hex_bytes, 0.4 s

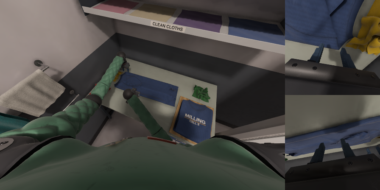R -58 780 510, 23 77 60, -94 0 35, 48. L -189 782 807, 5 99 13, -94 0 35, 50. Base. Head 0 58. Camera 1663, 0 85 52, 100 0 0

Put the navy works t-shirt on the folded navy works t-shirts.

8138517E88257EA82E90074980481781482E8278B1800800800800800
